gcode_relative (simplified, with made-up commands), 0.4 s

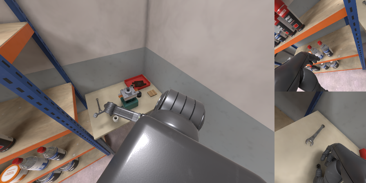R 453 -285 6, 0 0 -100, 90 -44 0, 13, tips 17 27 106, 17 66 107, 7 44 74, -10 40 66, -21 39 60. L 330 199 142, 0 0 -100, -100 8 0, 96, tips 15 12 123, 21 -106 124, 4 -106 125, -13 -107 122, -28 -104 102. Base. Head -58 47. Camera 32 -68 717, 36 -57 -74, -85 -53 0

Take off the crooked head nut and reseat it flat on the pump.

T1 G91 G1 X-0.3 Y-0.8 Z-6.3 A0.0 B0.0 C0.0 S12.6
T2 G91 G1 X-0.3 Y-0.4 Z0.2
